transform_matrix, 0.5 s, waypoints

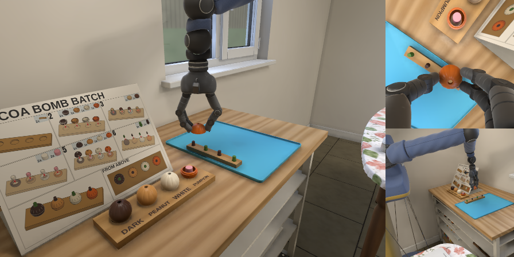R 769 2 129, 1 -1 -100, 71 70 0, 38, tips 0 -31 177, 15 29 178, -15 30 178. Base. Camera 173 450 415, 76 -54 -37, -58 -81 -1
matrix: -0.703 0.712 0.008 0.769 0.712 0.703 -0.008 0.002 -0.011 0.000 -1.000 0.129; gripper: 0.038; thumb: 0.000 -0.031 0.177; index: 0.015 0.029 0.178; middle: -0.015 0.030 0.178
base: 0.000 0.000 0.000

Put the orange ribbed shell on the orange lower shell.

matrix: -0.613 0.790 0.001 0.692 0.790 0.613 -0.003 0.091 -0.003 -0.001 -1.000 0.110; gripper: 0.023; thumb: 0.000 -0.027 0.176; index: 0.015 0.026 0.178; middle: -0.015 0.028 0.177
